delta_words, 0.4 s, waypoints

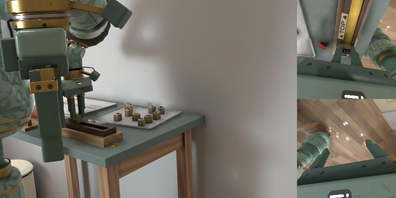R -117 127 414, 0 100 0, 20 0 -98, 110. L -250 303 1160, 0 100 -1, -65 -1 -76, 24. Base. Camera 373, -1 22 98, 100 6 0

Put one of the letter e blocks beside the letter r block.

R right 0 L down 12 away 2 close 24 B500500500
